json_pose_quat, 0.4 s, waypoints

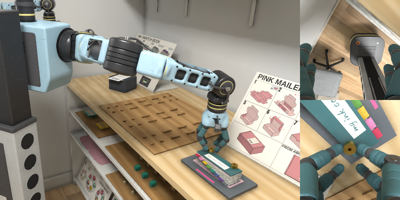R 105 -695 66, 8 3 -100, -28 96 1, 18, tips 18 -17 131, 19 17 131, -19 18 131, -19 -18 131. L 416 222 237, 0 0 -100, 0 -100 0, 112, tips 19 66 131, 19 -66 131, -19 -66 131, -19 66 131. Base. Camera -738 -813 538, 86 35 -36, 39 -92 4
{"right": {"position": [0.105, -0.695, 0.066], "rotation": [0.040, -0.140, 0.989, 0.009], "gripper": 0.018, "thumb": [0.018, -0.017, 0.131], "index": [0.019, 0.017, 0.131], "middle": [-0.019, 0.018, 0.131], "ring": [-0.019, -0.018, 0.131]}, "left": {"position": [0.416, 0.222, 0.237], "rotation": [0.000, -1.000, 0.000, 0.001], "gripper": 0.112, "thumb": [0.019, 0.066, 0.131], "index": [0.019, -0.066, 0.131], "middle": [-0.019, -0.066, 0.131], "ring": [-0.019, 0.066, 0.131]}, "base": [0.000, 0.000, 0.000]}

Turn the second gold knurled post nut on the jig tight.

{"right": {"gripper": 0.000, "thumb": [0.018, -0.009, 0.128], "index": [0.019, 0.004, 0.126], "middle": [-0.019, 0.005, 0.127], "ring": [-0.019, -0.005, 0.126]}}
